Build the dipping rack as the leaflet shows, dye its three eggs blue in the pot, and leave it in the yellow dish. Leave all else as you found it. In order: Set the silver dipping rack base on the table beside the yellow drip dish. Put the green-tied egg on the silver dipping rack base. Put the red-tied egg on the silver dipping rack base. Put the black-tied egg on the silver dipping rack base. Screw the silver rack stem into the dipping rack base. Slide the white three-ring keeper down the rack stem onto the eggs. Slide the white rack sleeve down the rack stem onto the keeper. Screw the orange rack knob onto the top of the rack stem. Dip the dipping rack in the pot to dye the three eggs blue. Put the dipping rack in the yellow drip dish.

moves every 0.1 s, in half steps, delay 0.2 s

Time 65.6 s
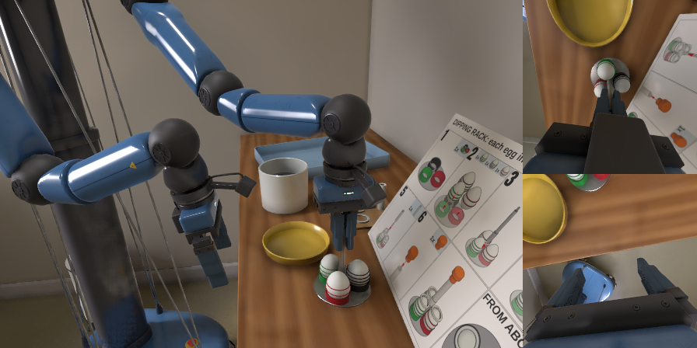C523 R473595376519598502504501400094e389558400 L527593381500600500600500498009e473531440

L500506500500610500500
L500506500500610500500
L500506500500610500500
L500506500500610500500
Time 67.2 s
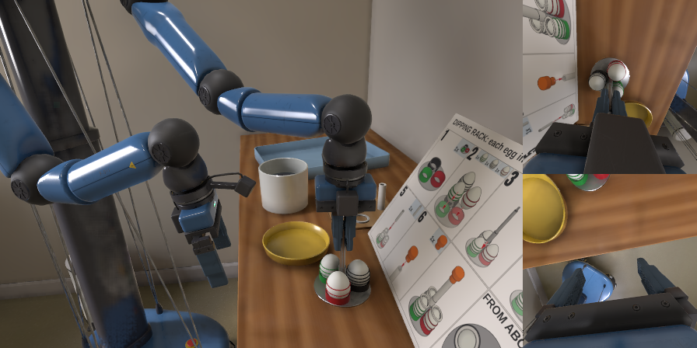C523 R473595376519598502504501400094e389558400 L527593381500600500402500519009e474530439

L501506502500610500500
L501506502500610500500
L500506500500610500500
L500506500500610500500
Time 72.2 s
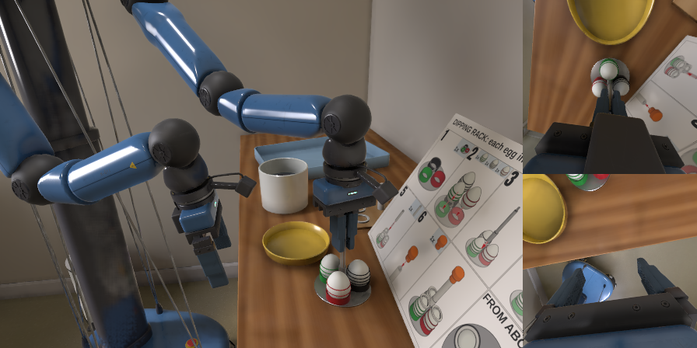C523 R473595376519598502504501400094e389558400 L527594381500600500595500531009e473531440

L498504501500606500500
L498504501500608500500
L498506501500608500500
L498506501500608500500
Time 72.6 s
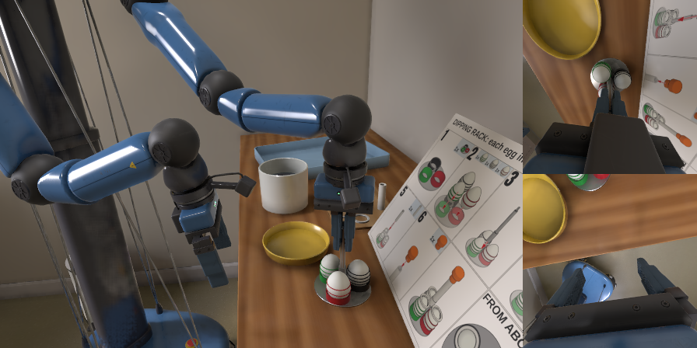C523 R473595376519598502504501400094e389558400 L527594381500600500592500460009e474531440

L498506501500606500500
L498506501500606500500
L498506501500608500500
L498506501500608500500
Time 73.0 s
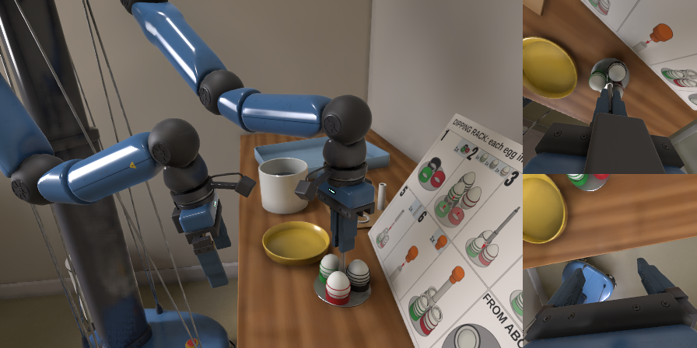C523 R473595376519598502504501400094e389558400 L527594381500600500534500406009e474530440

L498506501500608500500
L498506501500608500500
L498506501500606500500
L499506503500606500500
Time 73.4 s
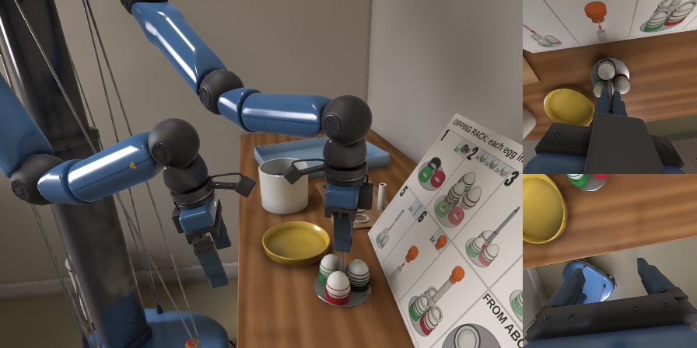C523 R473595376519598502504501400094e389558400 L527594381500600500455500411009e474530439

L499506503500600500500
L501506502500564500500
L500506500
hold
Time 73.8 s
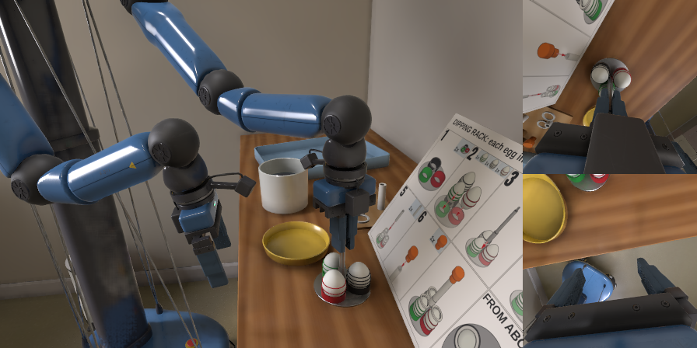C523 R473595376519598502504501400094e389558400 L527594381500600500405500469009e474530440

hold
hold
hold
hold
L498506501500500500511
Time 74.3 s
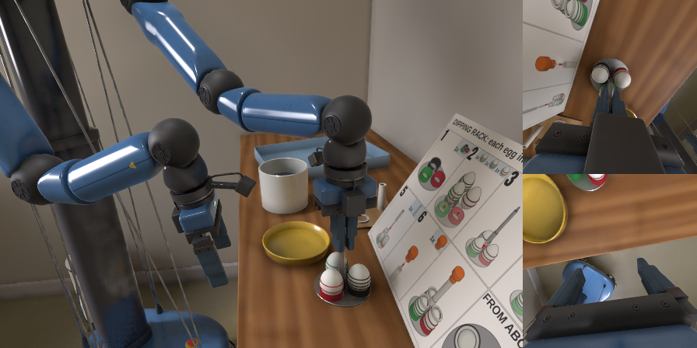C523 R473595376519598502504501400094e389558400 L527594381500600500402500479009e474530439

hold
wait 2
L500490500
L500474500
L498456501
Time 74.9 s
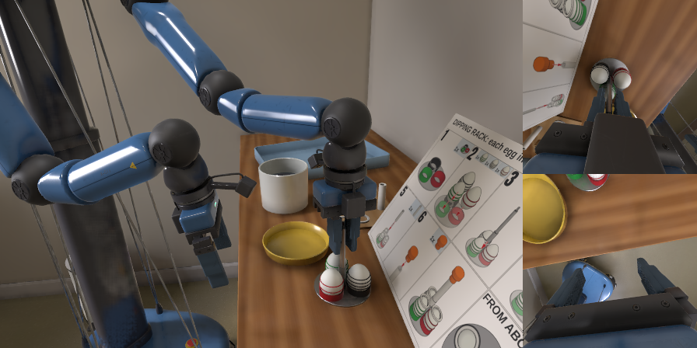C523 R473595376519598502504501400094e389558400 L527595381500600500402500479020e474530440

L499440503
L502436504499494498500
L505442506499484492500
L509464520497474488514
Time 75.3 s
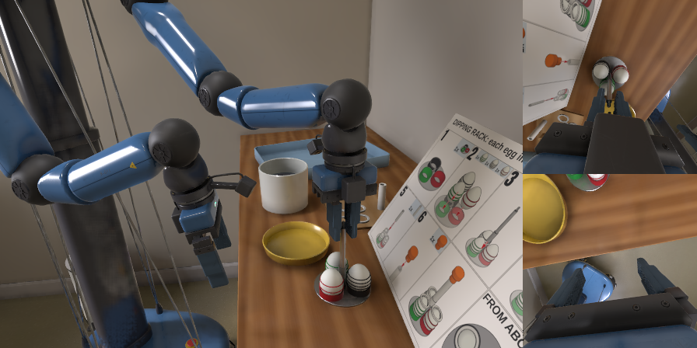C523 R473595376519598502504501400094e389558400 L527586381500600500402500479020e473531440

L513492538496468486500
L518512551496466486500
L521518556496466486500
L522520558496468486500
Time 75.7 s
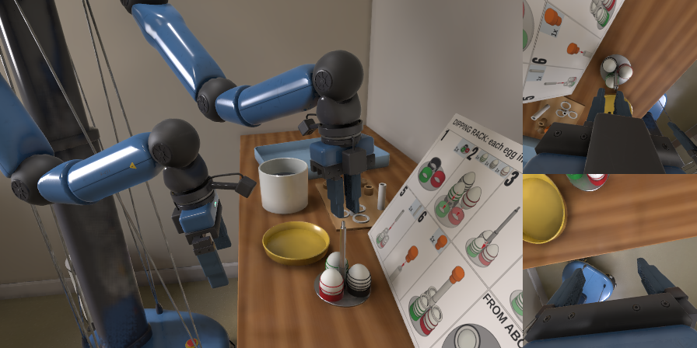C523 R473595375519598502504501400094e389558400 L529578385508600499408507462020e471536443

L522520558496468486500
L520520559496466486500
L520520559496466486500
L522520558495466485500
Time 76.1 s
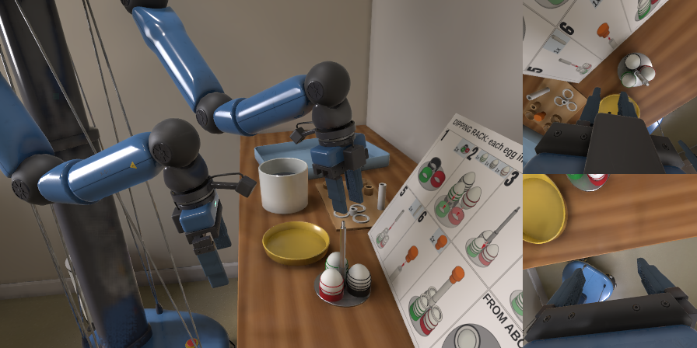C523 R473595376519598502504501400094e389558400 L534582398519598499421514440034e467545452

L520520559493468485500
L520522559492468486500
L520520555489468485500
L519520553486470484500
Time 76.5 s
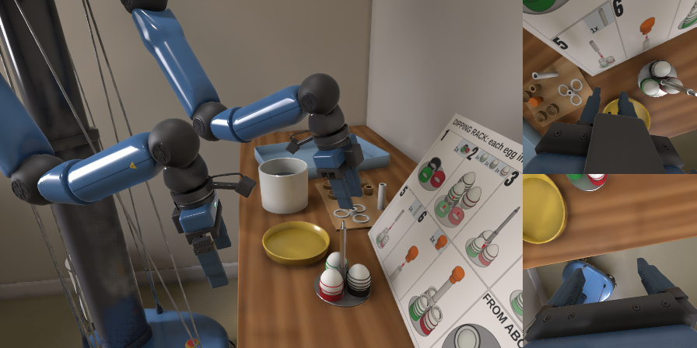C523 R473595376519598502504501400094e389558400 L538587411529596501441519421034e463551461

L519520553486470484500
L520520555487470486500
L520520555487470486500
L518520555486470484500
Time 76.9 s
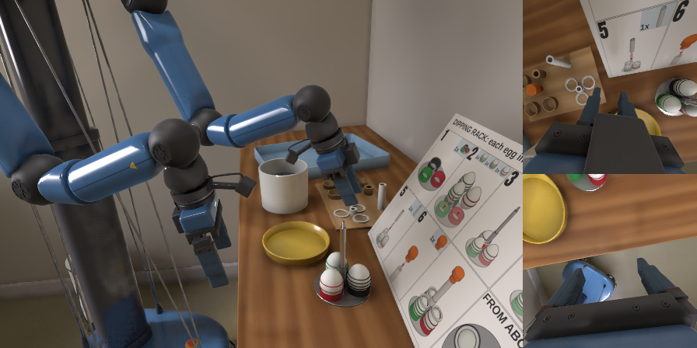C523 R473595376519598502504501400094e389558400 L543591423540592500464516408034e457557469

L518520555486470484500
L517520554487470486500
L518518549487474486500
L514514540491480489500
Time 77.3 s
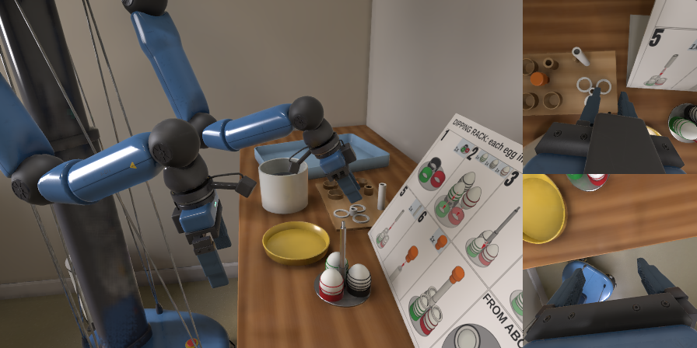C523 R473595376519598502504501400094e389558400 L547596435550587501487508401034e452560476

L509510529494484492500
L505506515496490495500
L501504508
L502502504500498500500
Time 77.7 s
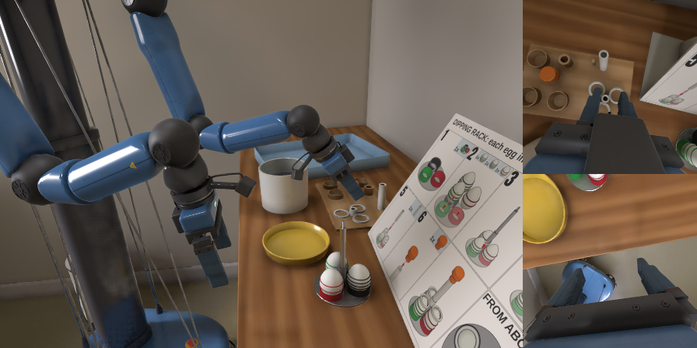C523 R473595376519598502504501400094e389558400 L550599444556583503504501400034e448562480

L500500500
hold
hold
hold
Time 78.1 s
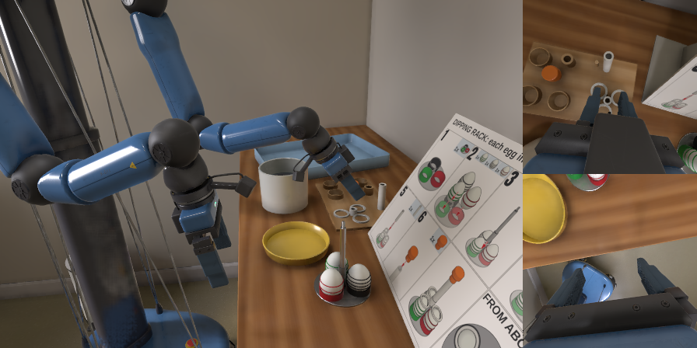C523 R473595376519598502504501400094e389558400 L551600445557582504507500400034e448562480

L500512500
L500526500499502498500
L498534501
L500536500
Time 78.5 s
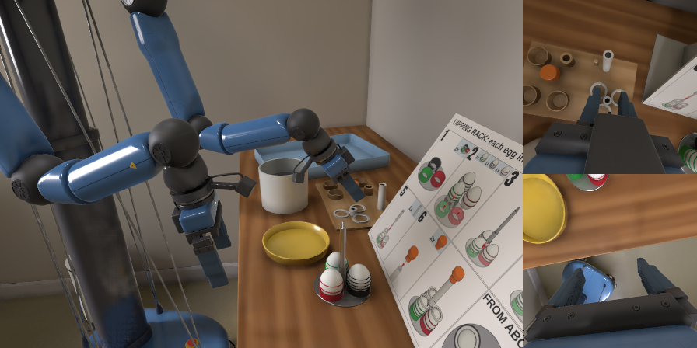C523 R473595376519598502504501400094e389558400 L551602445557582504506500400034e448562480

L500532500
L500526500500500500480
L500516500
L500508500
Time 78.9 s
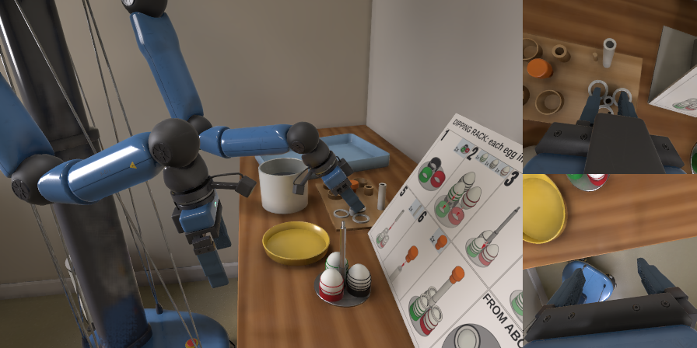C523 R473595376519598502504501400094e389558400 L551609445557582503506500400034e447563481

hold
hold
hold
L500500500500500500496
hold
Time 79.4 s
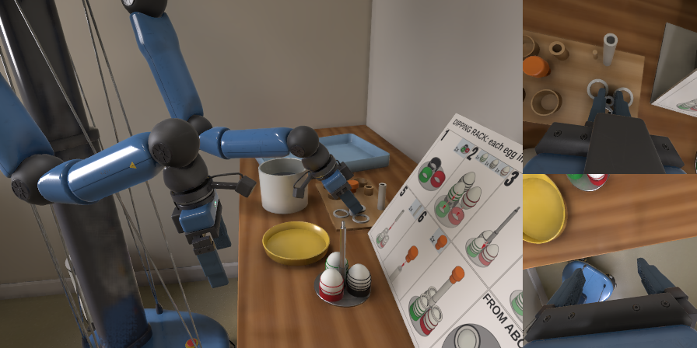C523 R473595376519598502504501400094e389558400 L551611445557582503506500400018e447563481

hold
L500484500500502500500
L498466496500506500500
L495448485500514500500
L490438467500526500500
L484432444500534500500
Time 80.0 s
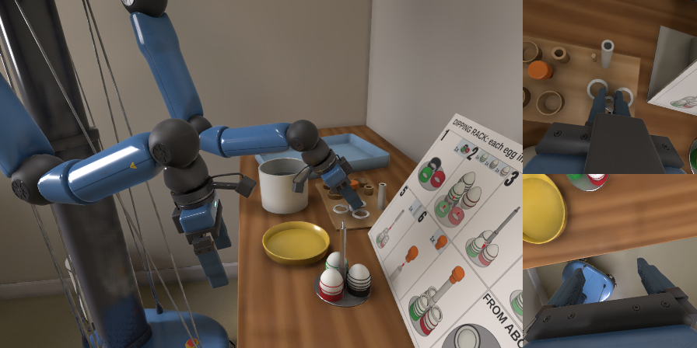C523 R473595376519598502504501400094e389558400 L550606444557582501502500400018e447563481

L478430427499536498500
L476432417499536498500
L475438415500538500500
L475446415501538502500
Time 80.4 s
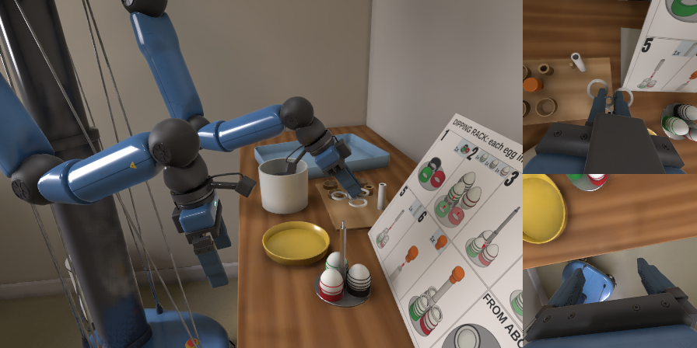C523 R473595376519598502504501400094e389558400 L546591431557581487477500403018e447562480

L474450417498538501500
L474456422498538501500
L475464426500538500500
L479470433500536500500
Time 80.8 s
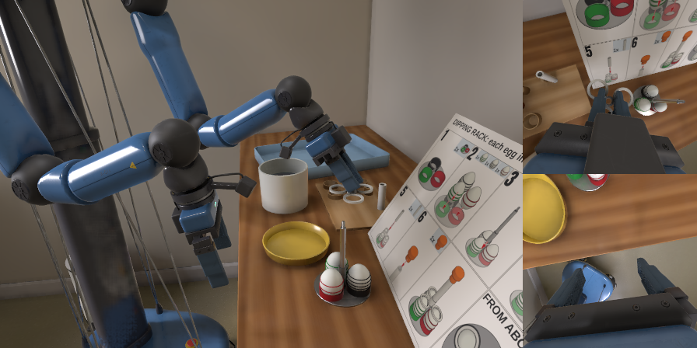C523 R473595376519598502504501400094e389558400 L541579413550582471450500413018e451560474

L478478442500536500500
L480482445500538500500
L480482445498538501500
L478486446498538501500
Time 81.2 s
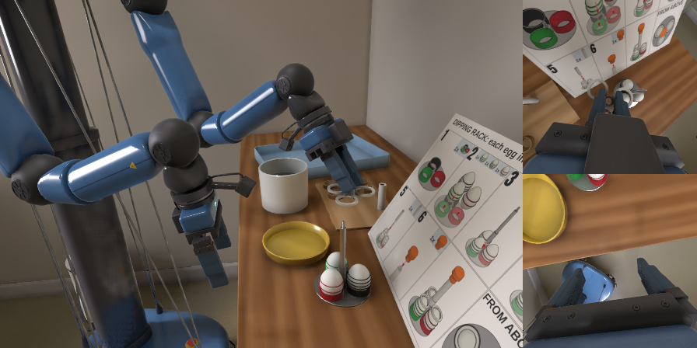C523 R473595376519598502504501400094e389558400 L536573398540582459428501430018e455558469

L478488446500538500500
L479490448500536500500
L482492449500534500500
L485502461500526500500
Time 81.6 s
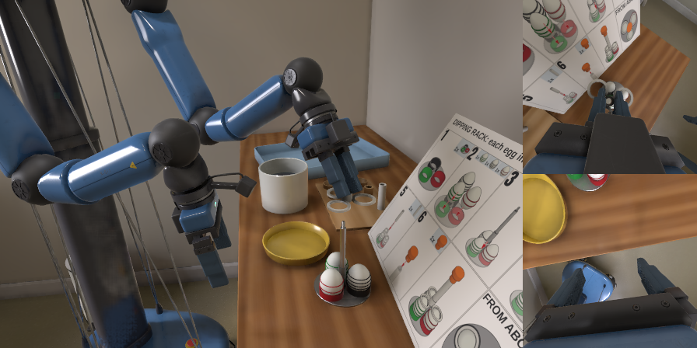C523 R473595376519598502504501400094e389558400 L531571386527582449411500454018e459555464

L489510474500518500500
L494512487
L498510496
hold
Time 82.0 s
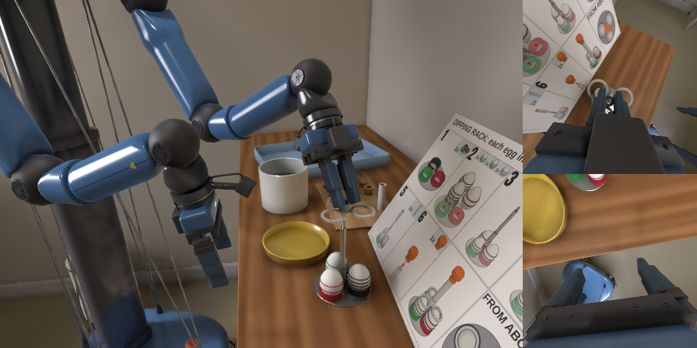C523 R473595376519598502504501400094e389558400 L528572379517582445405500470018e462552460

hold
hold
hold
L498512501
L498524501
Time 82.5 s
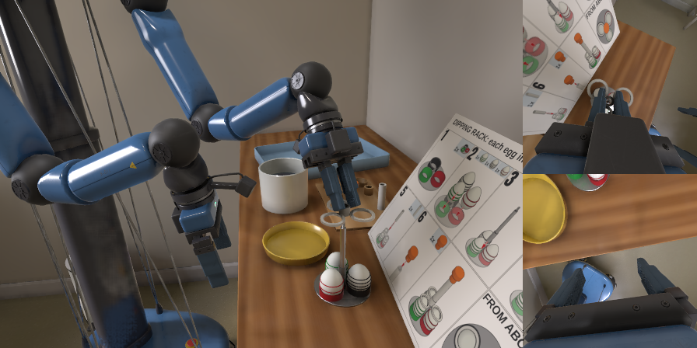C523 R473595376519598502504501400094e389558400 L528573378517582445405500470018e462552460

L498526501
L500522500500498500500
L500522500
L500526500
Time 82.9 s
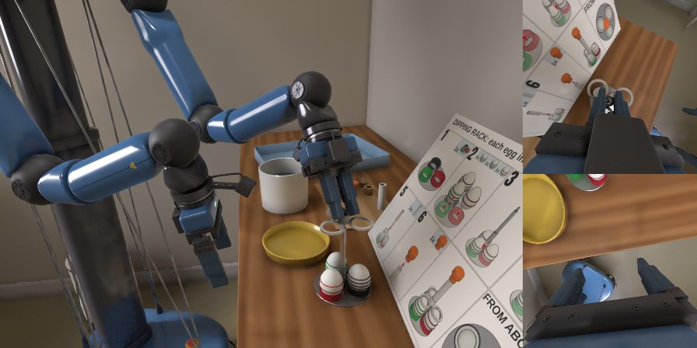C523 R473595376519598502504501400094e389558400 L528577379517582445405500470018e461552461

L498540501
L499558503
L500562500
L502560499
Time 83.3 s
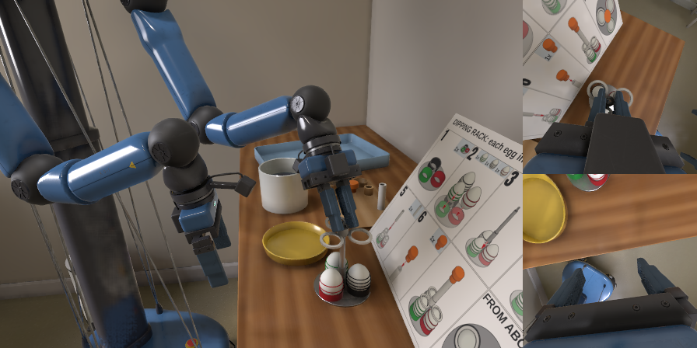C523 R473595376519598502504501400094e389558400 L528585379518582445405500469018e460553462

L500552500
L498542501
L498530501
L498516501500500500510
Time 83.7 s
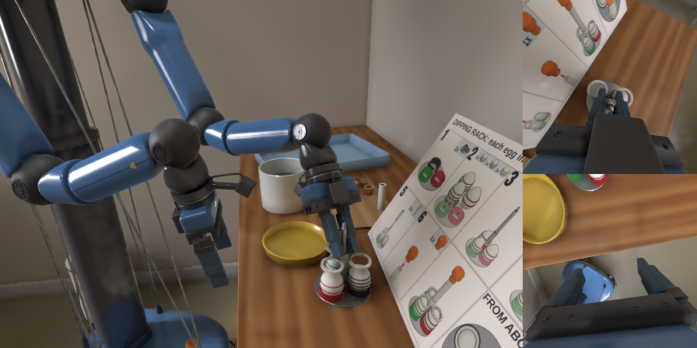C523 R473595376519598502504501400094e389558400 L528597378518582445405500469018e458554463

L500506500500500500506
hold
hold
hold
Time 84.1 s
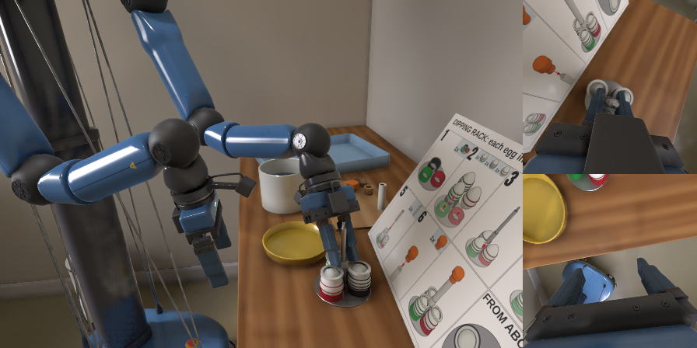C523 R473595376519598502504501400094e389558400 L528601378518582445405500469028e458555464

hold
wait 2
L498488510
L493472518
L489458529
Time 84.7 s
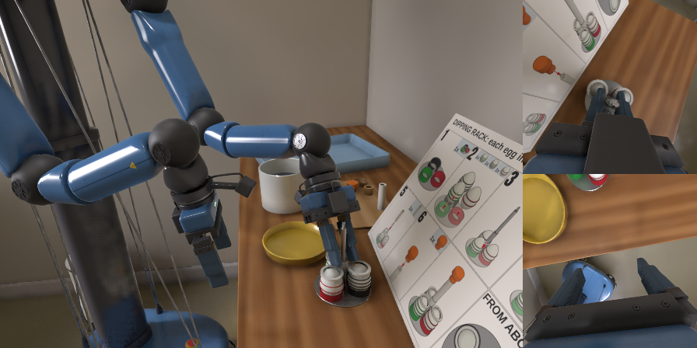C523 R473595376519598502504501400094e389558400 L528601378518582445405500469024e458555464

L490448537
L500446544501490502500
L516452550501478502510
L538474564502470504500
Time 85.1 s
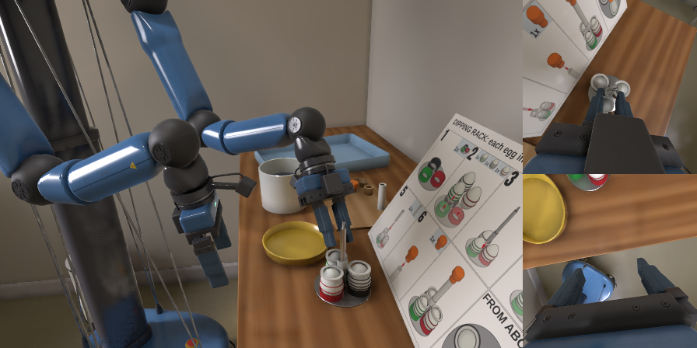C523 R473595376519598502504501400094e389558400 L526592384518582445405500469024e455557467

L557492578502466504500
L563502588503464503500
L563504588503464503500
L561504587503466501500
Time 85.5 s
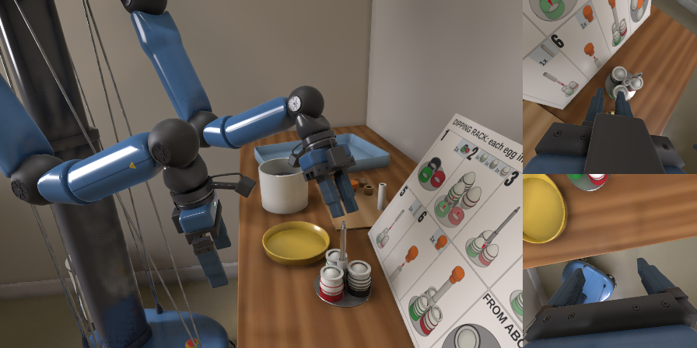C523 R473595376519598502504501400094e389558400 L534586398527583451413499450024e455558472

L560504585503466501500
L556506582503464503500
L555506578503464503500
L554506577503464501500
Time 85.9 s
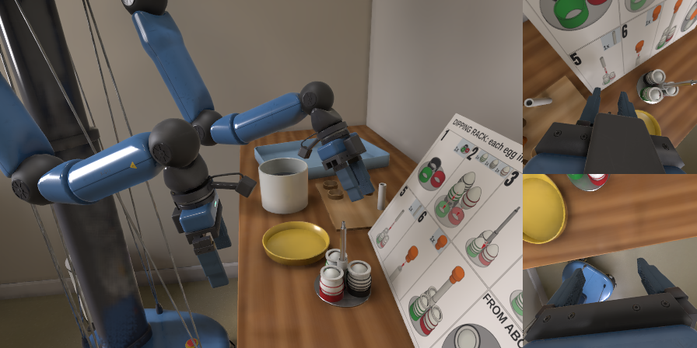C523 R473595376519598502504501400094e389558400 L548587418537584461430498429034e457558476

L554508577503464501500
L551508576503466501500
L547506571503470503500
L537504558503476501500
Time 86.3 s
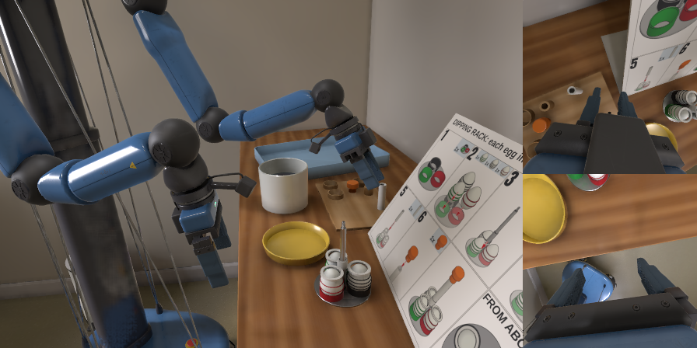C523 R473595376519598502504501400094e389558400 L560589435545586474452499412034e461557479

L528504542503480501500
L516504526
L507500510500494500500
hold
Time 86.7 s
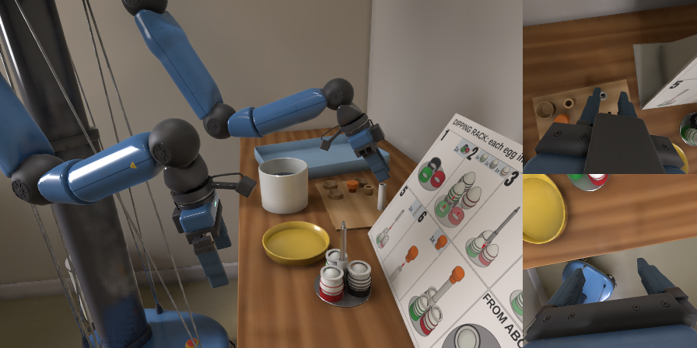C523 R473595376519598502504501400094e389558400 L568590448547587484469500405034e466555480

hold
L500498500
hold
hold
hold
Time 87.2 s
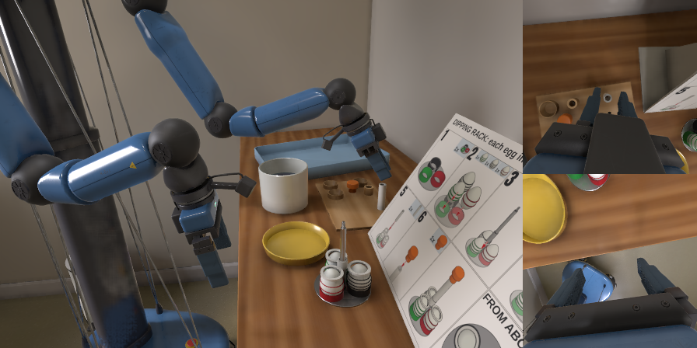C523 R473595376519598502504501400094e389558400 L569590449548587486472500404034e466555480

L498498501
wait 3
L501514502
L501532502
L500544500502500499500
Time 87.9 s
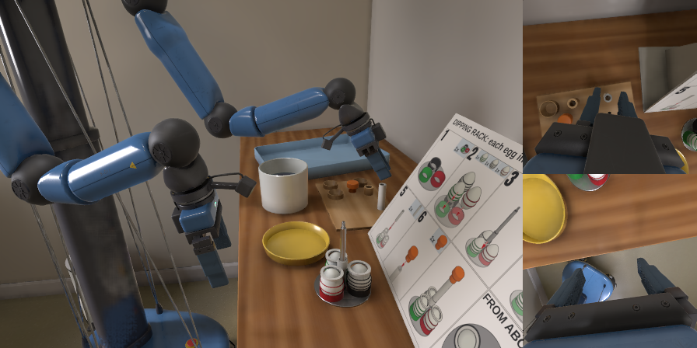C523 R473595376519598502504501400094e389558400 L569590449548587486472500404034e466555480

L500548500
L500542500
L500532500500500500479
L498518501
